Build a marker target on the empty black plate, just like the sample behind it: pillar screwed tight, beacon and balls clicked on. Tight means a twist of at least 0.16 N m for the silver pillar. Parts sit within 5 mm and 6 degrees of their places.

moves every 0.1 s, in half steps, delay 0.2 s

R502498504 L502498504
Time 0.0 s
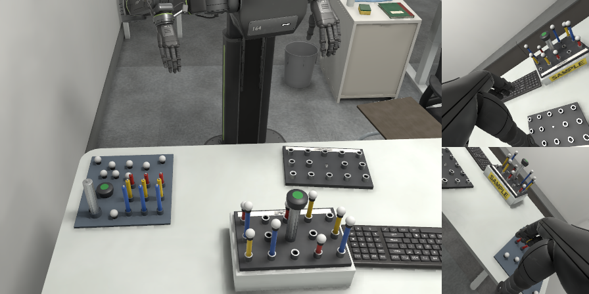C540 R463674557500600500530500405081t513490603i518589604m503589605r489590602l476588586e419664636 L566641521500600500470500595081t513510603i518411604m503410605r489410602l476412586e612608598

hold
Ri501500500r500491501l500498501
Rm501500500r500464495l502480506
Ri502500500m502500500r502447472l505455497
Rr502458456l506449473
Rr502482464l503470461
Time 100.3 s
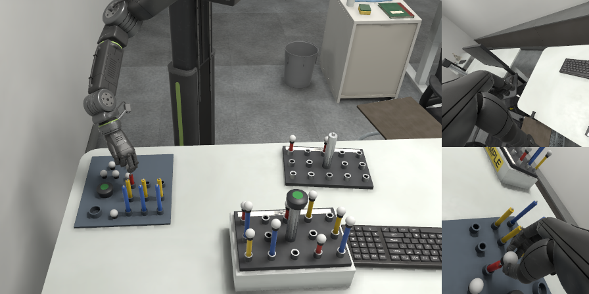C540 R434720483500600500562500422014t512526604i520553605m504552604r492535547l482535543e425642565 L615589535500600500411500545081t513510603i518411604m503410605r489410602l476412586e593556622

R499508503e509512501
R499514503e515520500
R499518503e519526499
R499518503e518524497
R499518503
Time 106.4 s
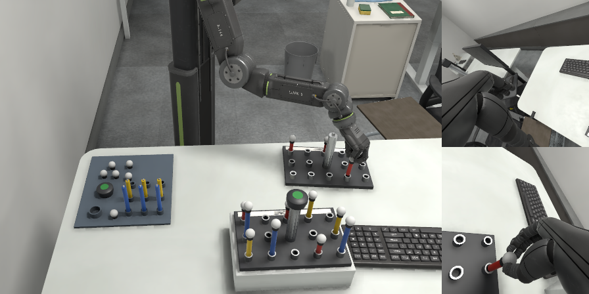C540 R600716491496600504575505434013t513527604i520553605m506553605r491536547l481535543e513666531 L616589535500600500411500545081t513510603i518411604m503410605r489410602l476412586e593556622

R499518503e503496490
R498514501
hold
hold
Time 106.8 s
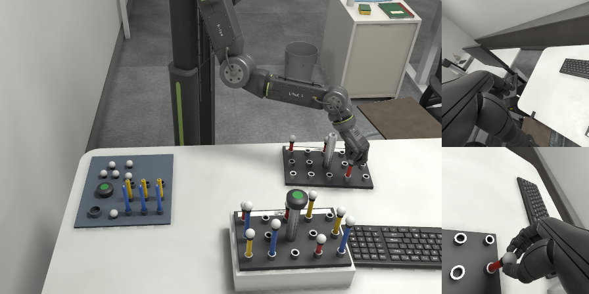C540 R600719491496600504575505434013t513527604i520553605m505552605r491536547l481535543e513666530 L616589535500600500411500545081t513510603i518411604m503410605r489410602l476412586e593556622

hold
hold
R495508504498500496500
R493516505497500493500t501510497i499495499m500495498
R493516505497500493500t500503499i500498499m500498499
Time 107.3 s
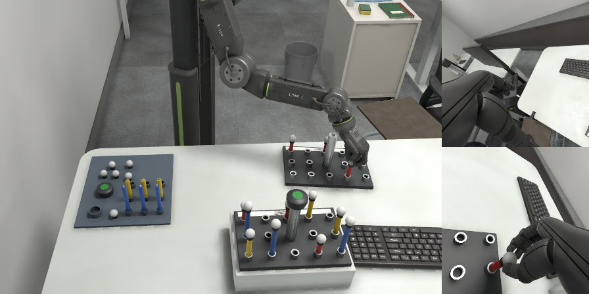C540 R600720491497600504575505434013t513527604i520553605m505552605r491536547l481535543e513666530 L616589535500600500411500545081t513510603i518411604m503410605r489410602l476412586e593556622

Rt500499500i500501500m500501500
Rt500499500i500501500
Rt500499500i500502500m500502500
Rt500498500i500503500m500503500
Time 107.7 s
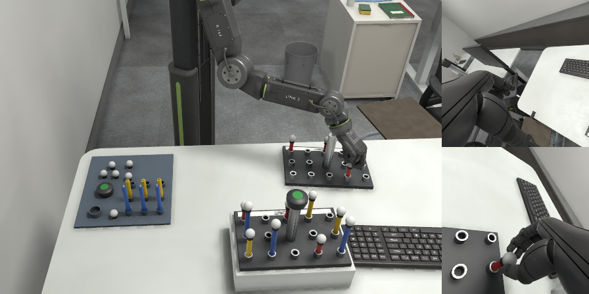C540 R599722491500600502575501434017t512525604i520554605m505554605r491536547l481535543e511667531 L616589535500600500411500545081t513510603i518411604m503410605r489410602l476412586e593556622

Rt500494500i500506500m500506500r500499501l500499501
Rt500492500i500508500m500508500r500498503l501498502
Ri500505500m500506500r500499505l501497503
Rl501499504
Rr500500502
